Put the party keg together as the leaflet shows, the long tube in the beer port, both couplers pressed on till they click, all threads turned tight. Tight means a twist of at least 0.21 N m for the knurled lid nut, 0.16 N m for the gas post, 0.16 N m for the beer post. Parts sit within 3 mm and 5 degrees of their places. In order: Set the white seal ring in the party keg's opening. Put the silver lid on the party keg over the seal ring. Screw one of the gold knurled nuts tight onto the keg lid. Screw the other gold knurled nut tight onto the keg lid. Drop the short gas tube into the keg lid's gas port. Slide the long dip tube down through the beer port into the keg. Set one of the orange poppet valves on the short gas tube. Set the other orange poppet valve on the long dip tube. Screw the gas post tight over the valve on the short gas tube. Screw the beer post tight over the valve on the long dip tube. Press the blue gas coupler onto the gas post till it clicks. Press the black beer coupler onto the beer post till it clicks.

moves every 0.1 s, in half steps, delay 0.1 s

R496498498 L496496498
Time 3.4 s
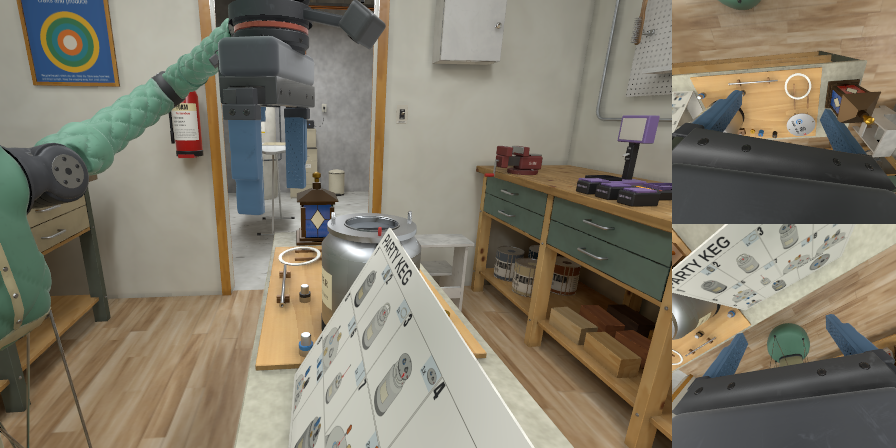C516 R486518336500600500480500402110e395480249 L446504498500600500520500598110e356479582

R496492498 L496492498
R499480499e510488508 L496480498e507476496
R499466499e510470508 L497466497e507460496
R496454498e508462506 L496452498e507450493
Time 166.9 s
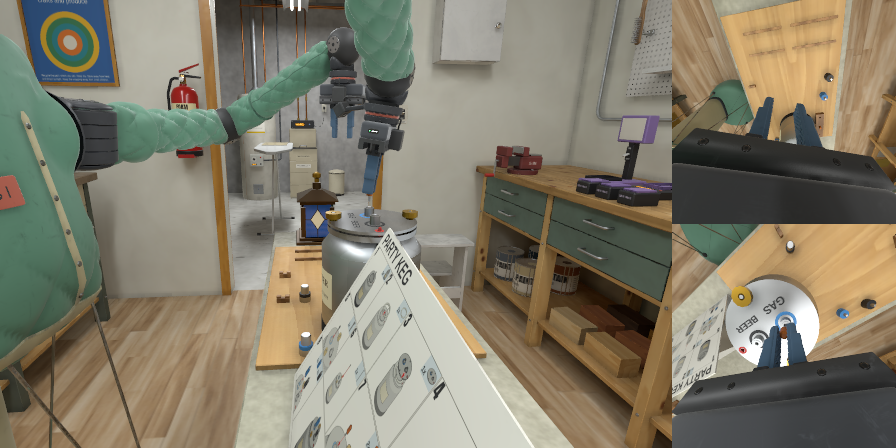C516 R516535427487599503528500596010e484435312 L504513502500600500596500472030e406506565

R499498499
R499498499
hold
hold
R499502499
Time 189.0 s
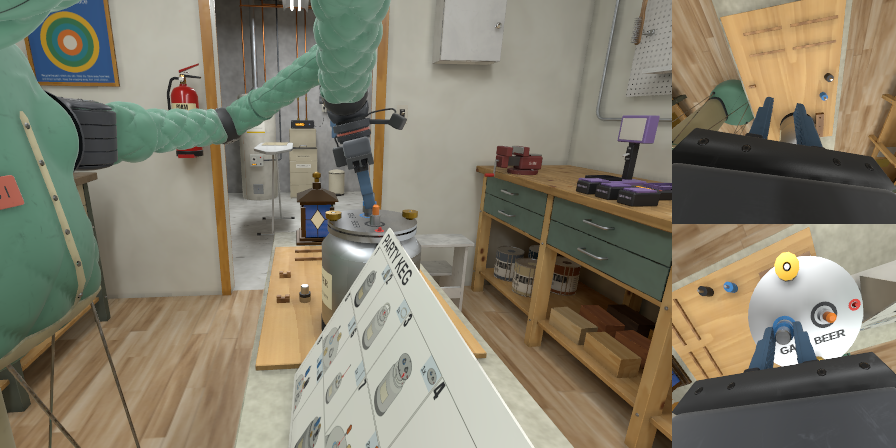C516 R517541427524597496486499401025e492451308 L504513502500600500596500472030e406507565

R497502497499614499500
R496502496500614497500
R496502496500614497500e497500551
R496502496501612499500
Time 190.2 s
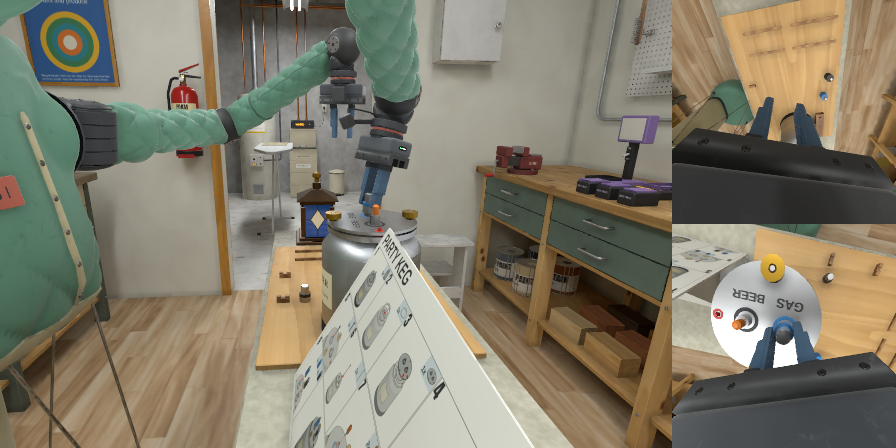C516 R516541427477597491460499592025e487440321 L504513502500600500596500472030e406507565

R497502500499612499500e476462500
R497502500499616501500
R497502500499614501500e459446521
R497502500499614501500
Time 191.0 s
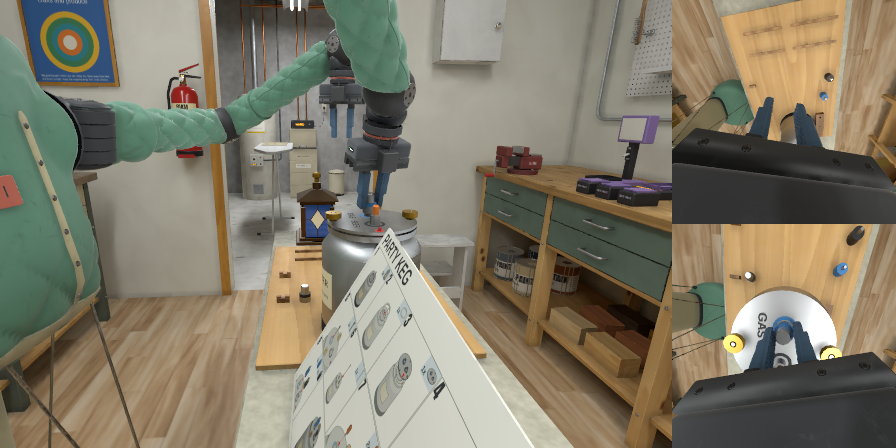C516 R516542427492597524593499536025e467414325 L503513502500600499596500472030e406506565

hold
hold
hold
R497502497500500500510
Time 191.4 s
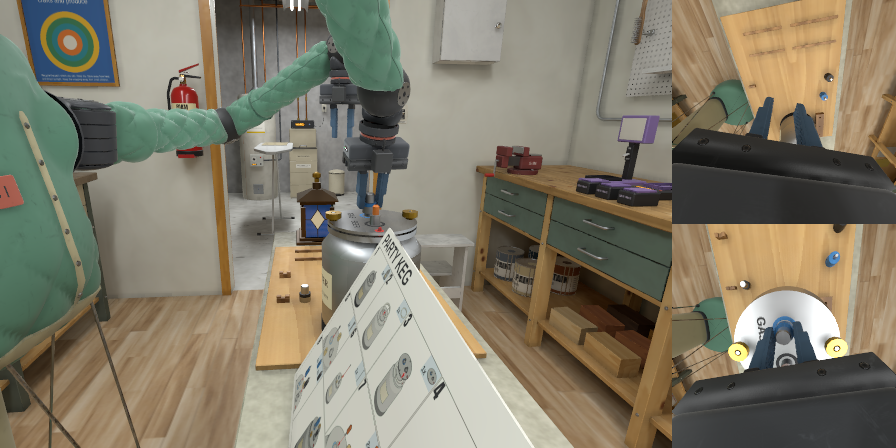C516 R516542427494597525597499525025e464412328 L504513502500600500596500472030e406507565

R499502499500500500508
hold
hold
R497498497497488500500
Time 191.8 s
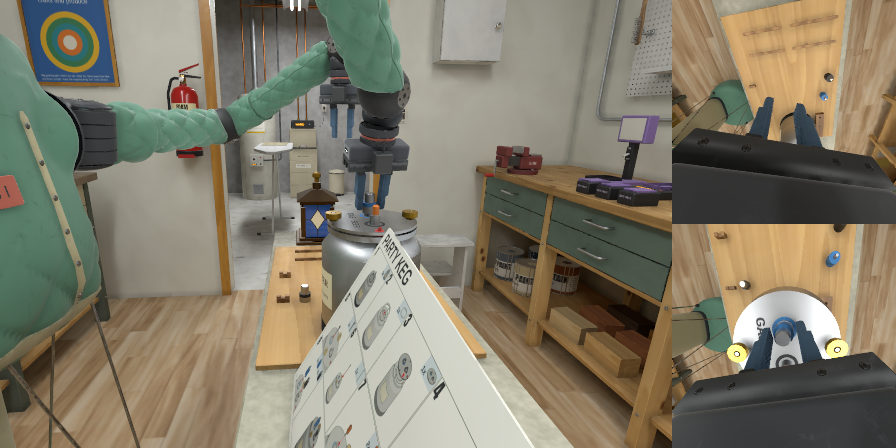C516 R516542428494597525597500525033e464412328 L504513502500600499596500472030e406506565

R495496494492464497500
R495496494488434492500
R494496497486408491500
R496498496486392488500
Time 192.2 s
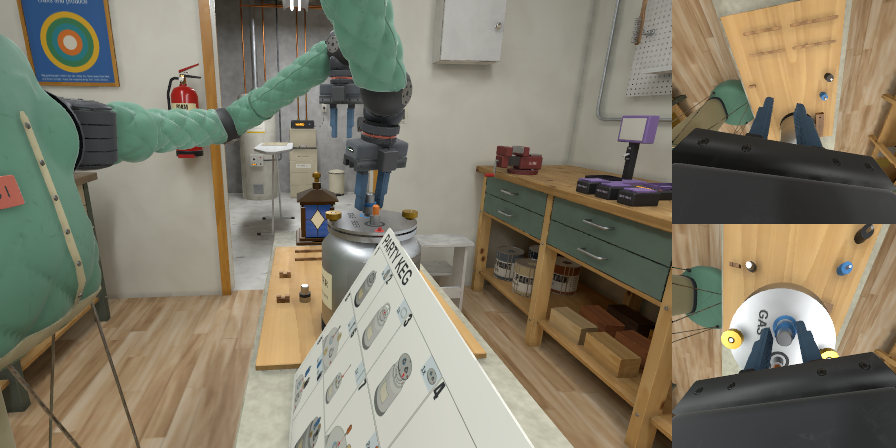C516 R516542427490598515581499558033e467415327 L504513502500600500596500472030e406506565

R499498496491390487500
R500498497494390484500e534540502
R499496499498388483500
R497496500501388486500
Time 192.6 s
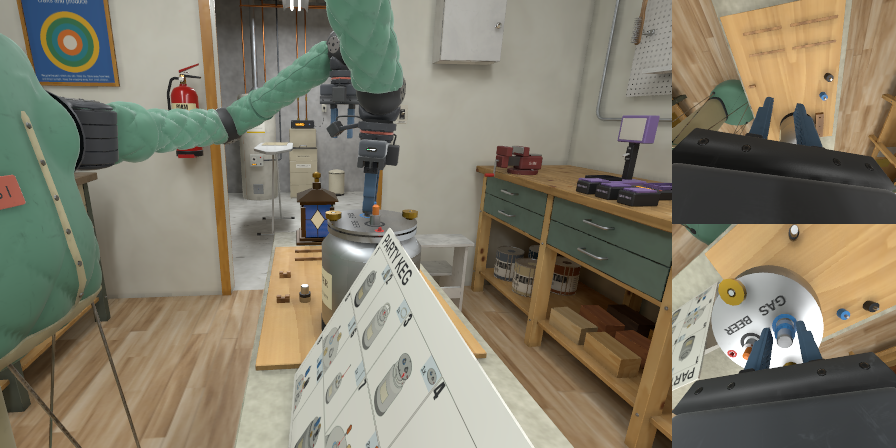C516 R516542427495600501509500600033e474423325 L504513502500600500596500472030e406506565

R499498499502388493500e544556477
R500498497501390499500
R500498497500390500500
R499498499500390500500e542566481
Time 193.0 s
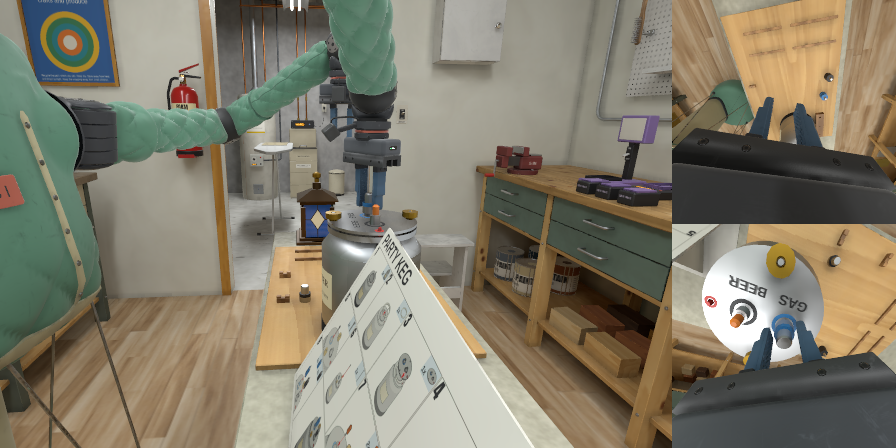C516 R516542427500600500430500572033e481431317 L504513502500600500596500472030e406506565

R497496500500386500500
R494496500500386500500
R496498498500386500500e535564488
R497498497500388500500
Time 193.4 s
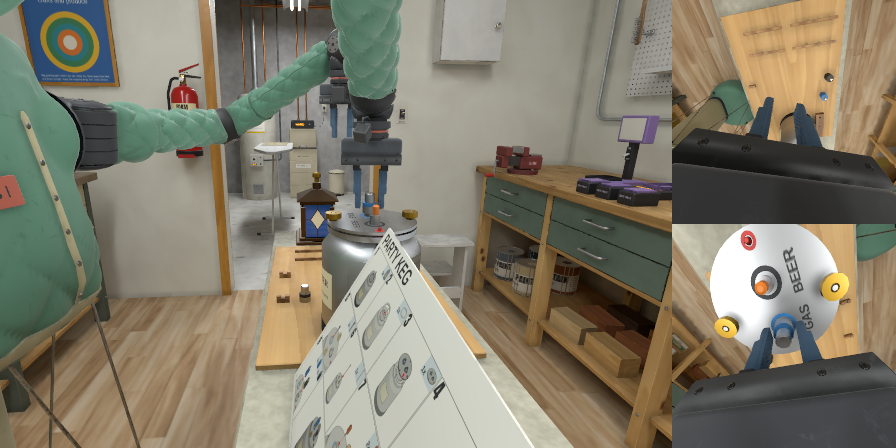C516 R516542427500600499400500492033e489444310 L504513502500600499596500472030e406506565

R497498497501390501500e527558494
R499498499501388501500
R499498499500390500500
R497498497500390500500e520550501
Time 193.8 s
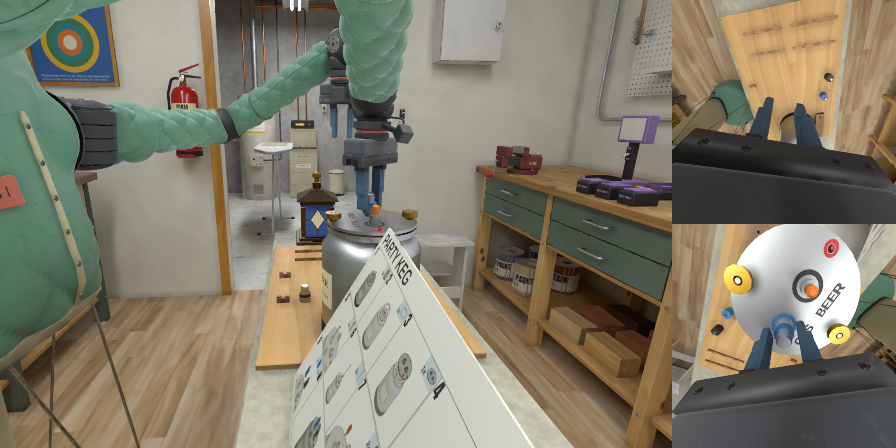C516 R516542427500600500440500420033e494454306 L504513502500600500596500472030e406506565

R497498497500388500500
R499496499500394500500
R496498498500392500500e517548504
R497498500500398500500
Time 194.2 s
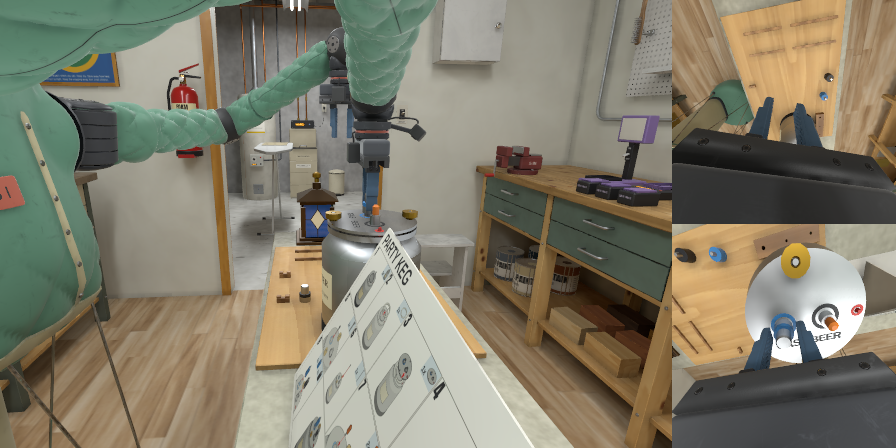C516 R516542427500600500520500402033e497464303 L504513502500600499596500472030e406507565

R499498499500416500500
R499498499500440500467e508526509
R497496497500468500500
hold
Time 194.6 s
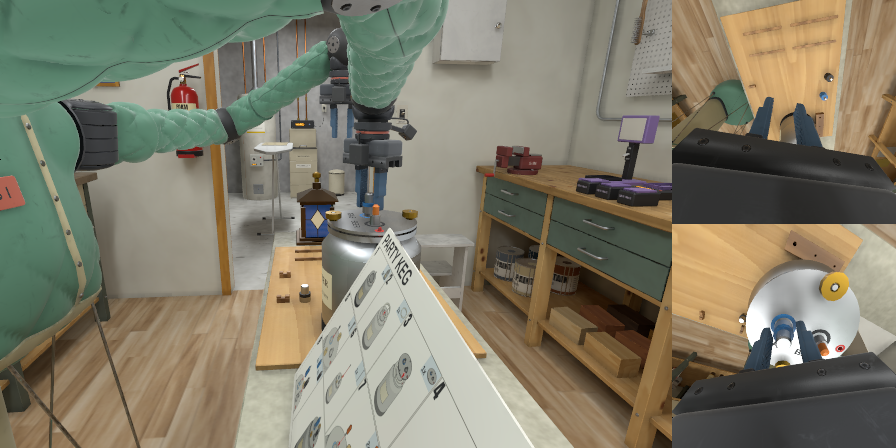C516 R517542427500600500569500428033e499470302 L504513502500600500596500472030e406507565

hold
R497496497501510499500
R497496497501532499500
R497496497500560500500
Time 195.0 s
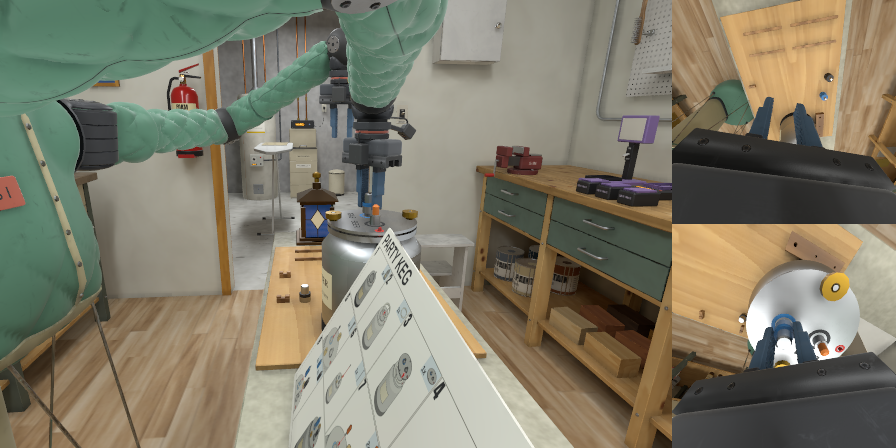C516 R516542427500600500565500424025e499469302 L504513502500600499596500472030e406507565

R497496497500586500500e495480518
R496498498500602500500
R496498498500608500500e492472521
R497498497500610500500
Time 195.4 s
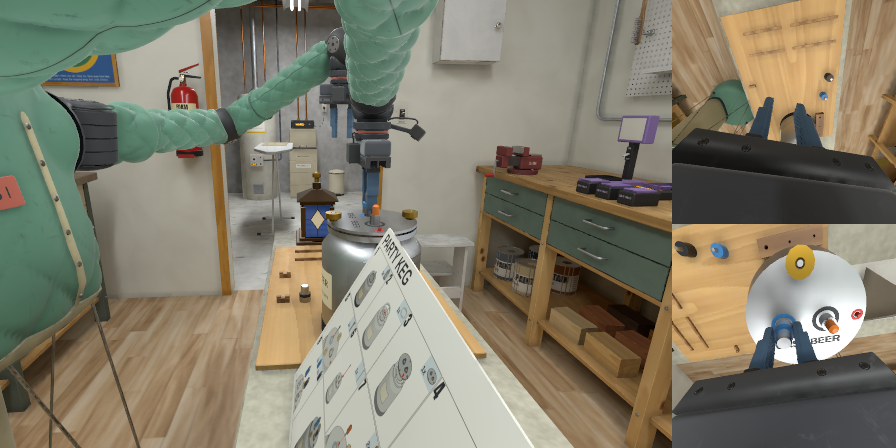C516 R516542427500600500504500400025e497464303 L504513502500600500596500472030e406507565

R497498497500610500500e489470524
R496498498500610500500
R496498498500612500500e487468528
R496498498500614500500
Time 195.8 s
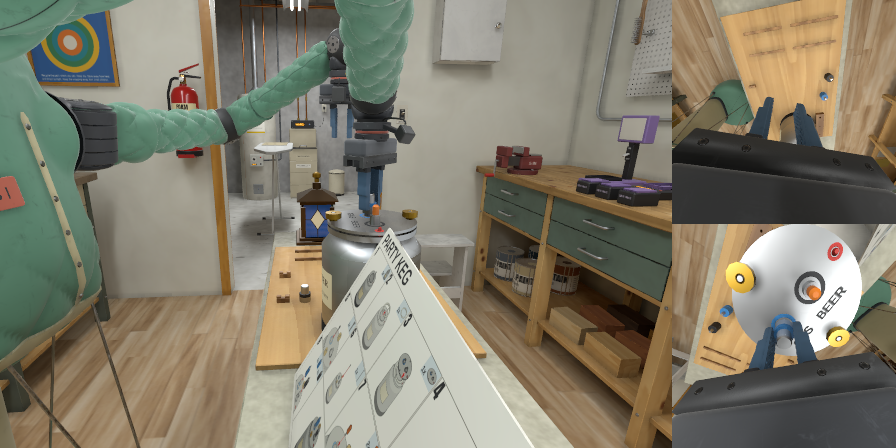C516 R516542427500600500427500431025e494455306 L504513502500600500596500472030e406507565

R496498498500612500500e484464530
R496498498500614500500
R496498498500614500500e480460537
R497498497500616500500
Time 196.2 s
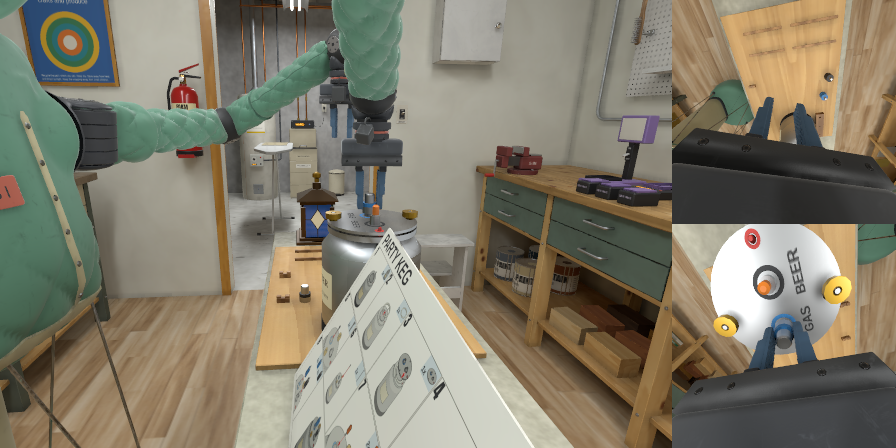C516 R516542427500600500401500511025e489445310 L504513502500600500596500472030e406506565

R496498498500614500500
R499498499500616500500e471458548
R499498499500614500500
R499498499500616500500
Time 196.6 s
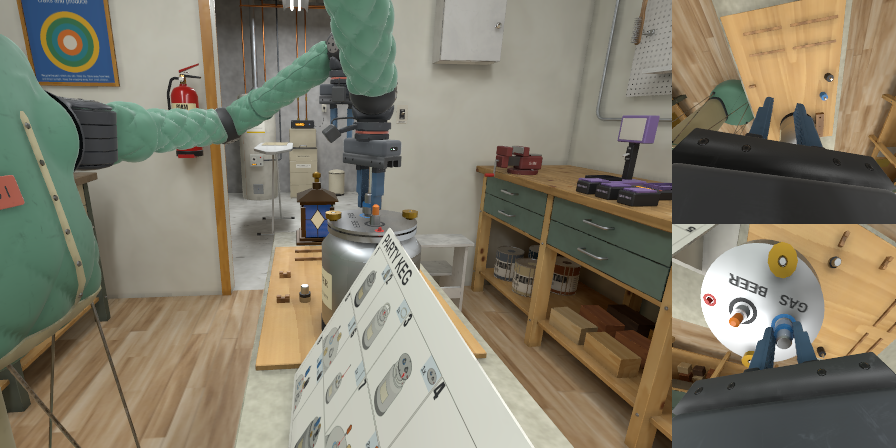C516 R516543427500600500445500583025e482433317 L504513502500600500596500472030e406506565

R499498499500614500500e463458560
R497498497500612500500
R497498497500616500500
R497496497499614501500
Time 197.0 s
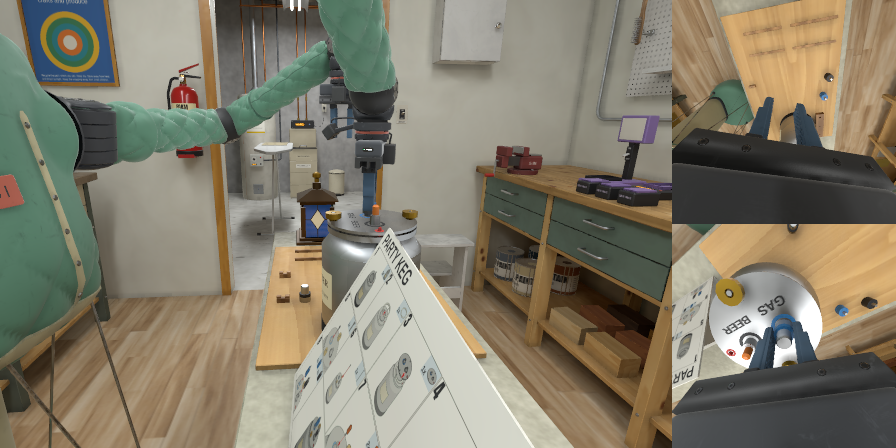C516 R516543427500600501529499596025e472421327 L504513502500600499596500472030e406506565

R497496497499616501500
R497496497499614499500
R497496497497606500500
R497496497497596500500
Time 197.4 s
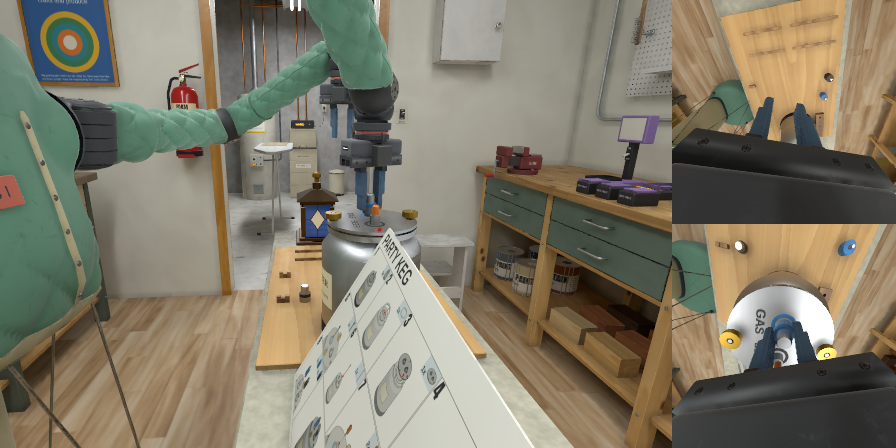C516 R516543427500600501592500539025e461411340 L504513502500600500596500472030e406506565

R497496497499586499500e481502547
R497496497500574500500e509514513
R497496497500552500500e515516508
R497496497500524500500
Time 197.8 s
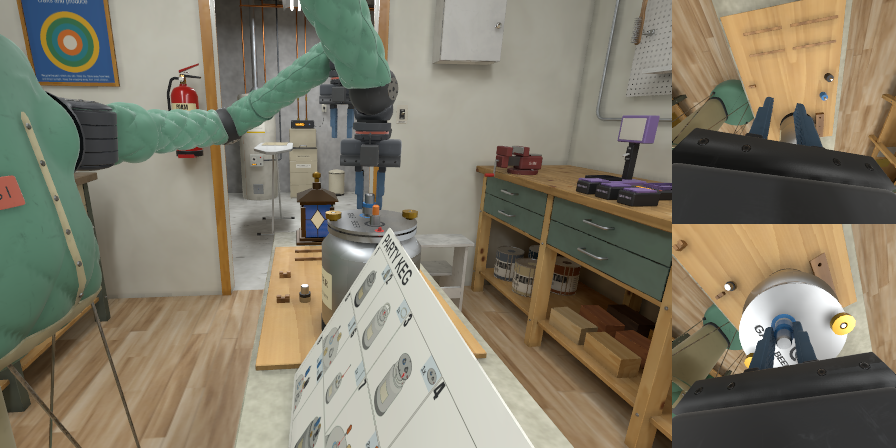C516 R516543427500600500598500479025e454408348 L504513502500600500596500472030e407507565

hold
hold
hold
R497496497500500500510
R497496497500500500508
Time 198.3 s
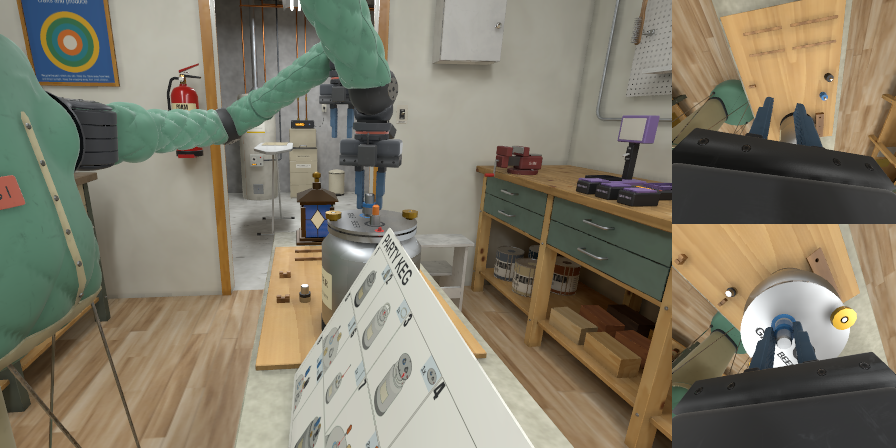C516 R516543427500600500596500473025e454408348 L504513502500600499596500472030e406507565

hold
hold
R499498499500488500500
R499498499500462500500
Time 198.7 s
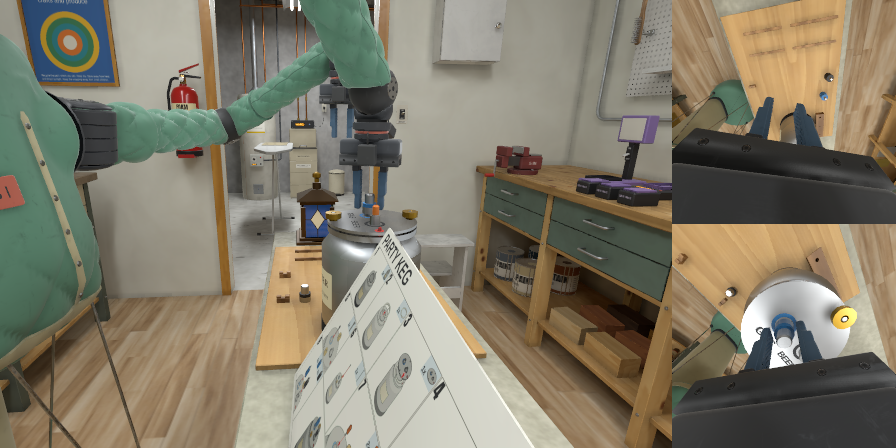C516 R516543427500600500597500474033e454408348 L504513502500600500596500472030e406507565

R497498497500434500500
R497498497500408500500
R497496497500390500500
R499498499501388501500
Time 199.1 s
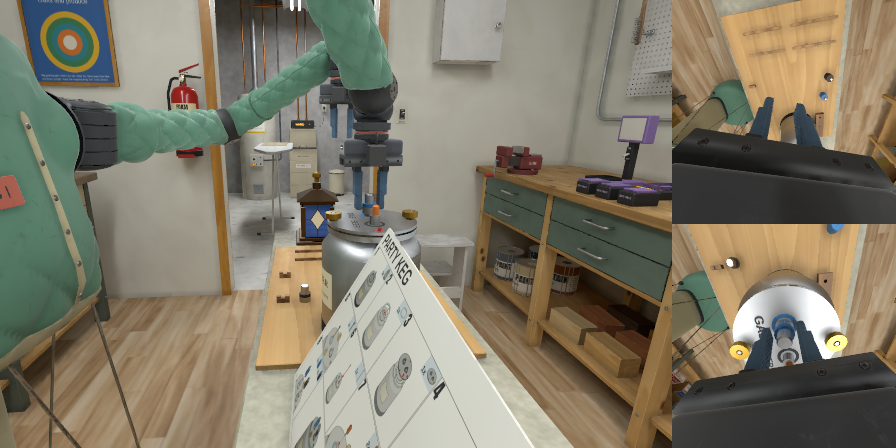C516 R516543427500600500595500531033e461412339 L504513502500600500596500472030e407507565

R499498499500388500500
R497498497501388499500
R496496498500388500500
R496496498500386500500
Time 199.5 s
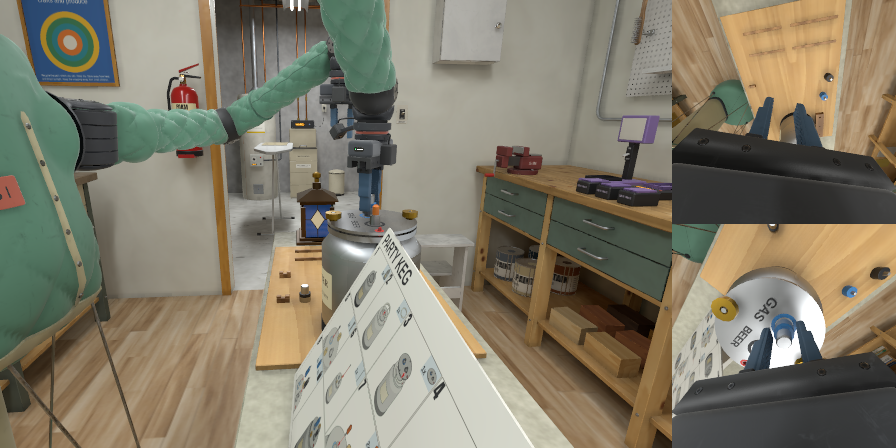C516 R516543427500600500538500593033e474422325 L504513502500600500596500472030e406507565

R499498499500384500500e553568469
R499498499500386500500
R496498498500388500500
R497498497501386501500e541568479
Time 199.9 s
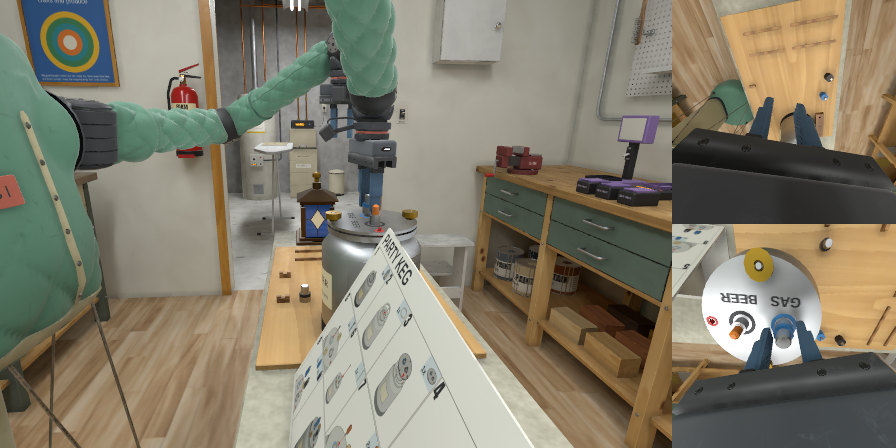C516 R516543427500600499452501588033e483434316 L504513502500600500596500472030e406506565

R497496497501386501500
R497496497500386500500
R496498498500386500500e530560492
R497498500500386500500
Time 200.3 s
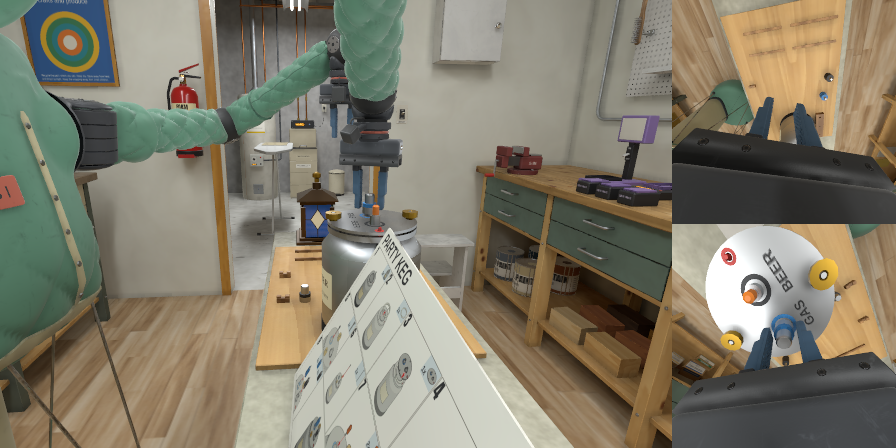C516 R516543427500600499402500519033e490447309 L504513502500600500596500472030e406506565

R499498499500388500500
R499498499500388500500e523556496
R497498497501390501500
R497498497501390501500e518548500
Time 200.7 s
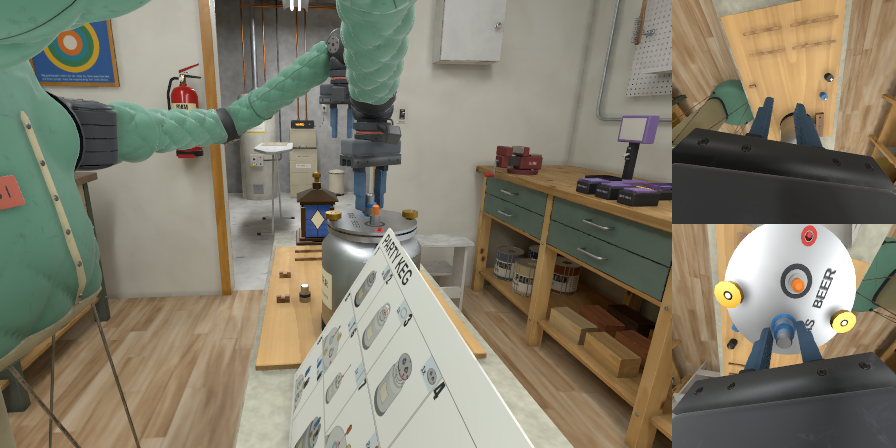C516 R516543427500600500421500438033e495457306 L504513502500600500596500472030e406506565

R499498499500390500500
R497496500500394500500
R496498498500390500500e514544504
R499498496501392499500
